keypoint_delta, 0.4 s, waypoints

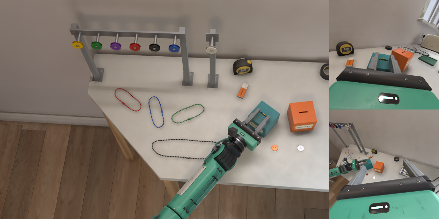R 513 1310 517, -41 40 82, 88 -6 47, 110. L 196 1579 686, 68 -1 73, 73 -1 -68, 32. Camera 1672, -8 91 41, 100 9 0

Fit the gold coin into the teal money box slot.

R500500500500500500500500500 L500497499502500497496500503
